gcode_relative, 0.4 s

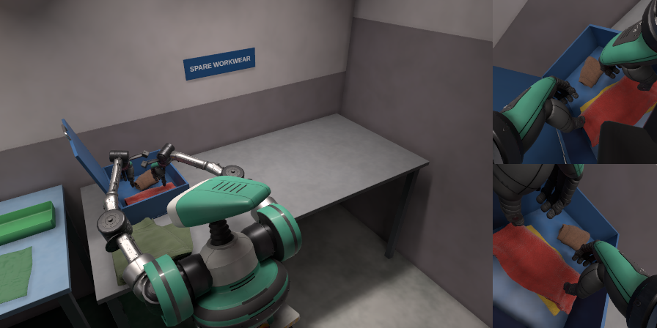R 772 -11 97, -4 0 -100, 99 15 -4, 52, tips 15 13 124, 21 80 125, 4 81 125, -12 81 122, -28 83 109. L 783 114 145, -1 1 -100, -98 20 2, 41, tips 15 -18 124, 21 -75 125, 4 -75 125, -12 -76 122, -27 -78 109. Base. Camera -530 304 1003, 71 -44 -55, -55 -83 -4

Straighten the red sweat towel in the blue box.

T1 G91 G1 X0.8 Y0.4 Z-19.6 A-0.4 B1.1 C0.0 S52.5
T2 G91 G1 X-0.4 Y0.6 Z1.3 A0.0 B0.0 C-0.2 S41.5
